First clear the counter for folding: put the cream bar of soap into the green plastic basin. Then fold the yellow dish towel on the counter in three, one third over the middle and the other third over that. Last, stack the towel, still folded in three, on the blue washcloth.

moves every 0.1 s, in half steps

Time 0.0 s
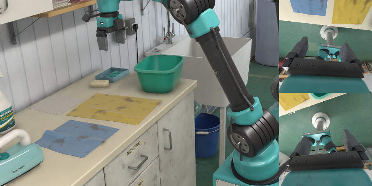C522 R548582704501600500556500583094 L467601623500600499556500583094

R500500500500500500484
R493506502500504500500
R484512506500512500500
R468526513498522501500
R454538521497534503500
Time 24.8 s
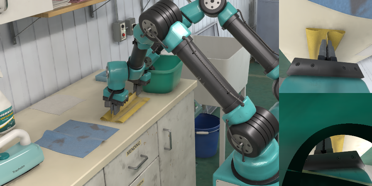C522 R485681698481598503589519459003 L462681648487597519411480541003

R519526490 L521526491501500502500
R514516495 L512518493
R507508498 L505508495
hold
hold
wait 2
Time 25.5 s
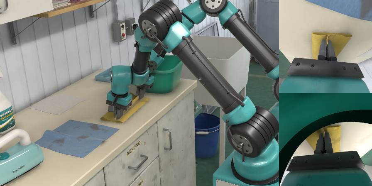C522 R488684697480598503589520459003 L464684647487597520411479541003

R503498497501500502511 L502498499500500502511
R505496495501500502517 L505494497500500502517
R508492494502500500500 L507492496
R512490495500500500510 L512490495500500500509
R516486492499500498500 L516484492500500498500
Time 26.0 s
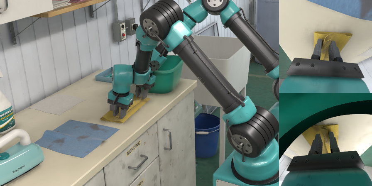C522 R490683696479598504589521459024 L466682646486597519411479541024

R521482491499500496507 L521480491499500496506
R526476488498500493500 L526476488496500493500
R529472484496494491529 L528474486494506490529
R516476477500468492500 L519478482493532496500
R502486474504438493500 L507484481491562502500
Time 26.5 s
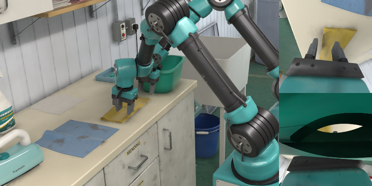C522 R496676692484599501594515468048 L472676642492598517415485551048

R491492477506422493500 L496492484491578504500
R487494485505416495500 L490494491491584504500
R483496496505414495500 L484496500491586504500
R476498506505414495500 L480500507491586504500
R469502515505414495500 L474504514491584504500
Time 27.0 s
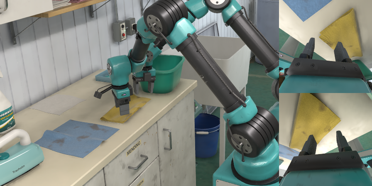C522 R492675689491599496589510544060 L469674641500599511477489597059

R468504523505418495500 L468506521492580506500
R470506528505428495500 L467508525493572504500
R472508528505442495500 L471506526493560502500
R478506523505458497500 L478506521495544503500
R486504517502472499500 L484504515497528503500
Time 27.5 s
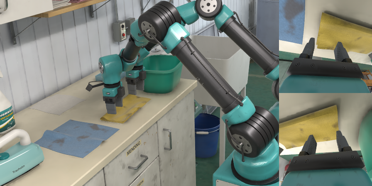C522 R484676696498600496548504588060 L461676647502600504537495593059

R492502508500486500500 L492502508500514502500
R497500503500496500500
R500498500 L500500500
hold
R500502500
R503512503 L500512500
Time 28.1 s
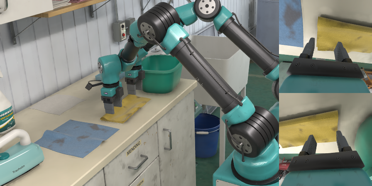C522 R483677697498600496542504591060 L460676648501600504542496590059

R508524508 L498524500
R510534511 L498532500
R512536511 L498534500500500498500
R510534509 L498532500
R507528506 L498528500
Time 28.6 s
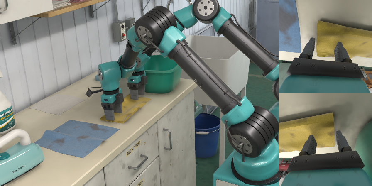C522 R485685699498600496542504591060 L459684648502600504542495591059

R505524503 L500522500
R502516500 L500516500
R500512500 L500512500
hold
hold
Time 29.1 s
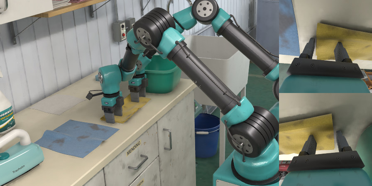C522 R486687700498600497542504591060 L459687648502600504542496591059

hold
R499512496 L501510504500500500500
R498512493500500500485 L504510509498500501486
R495512488 L505510514
R493510486500500500476 L505510512500500500475
R495510488500502500500 L505510512
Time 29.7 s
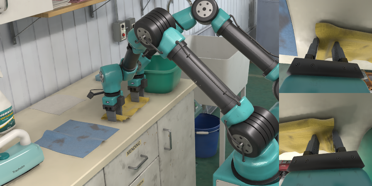C522 R485687697498600496542504591038 L460687650501600504542496591039

R495512488500502500490 L506512510500500498490
R497512489500500500490 L506512510500500498490
R497512489498500500490 L506512510500500498490
R498512491498500500490 L506512508500500500490
R498512493500500500490 L505512505500500500490
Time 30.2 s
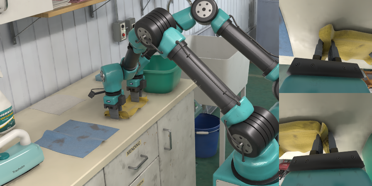C522 R484687695497600494543506590018 L461687653502600506542494591018

R499512496500500500491 L503512503498500500491
R500512498500500498491 L502510500499500498491
R500508498500500498492 L502508500499500498491
R500502498 L502502500
R500492498 L502492500
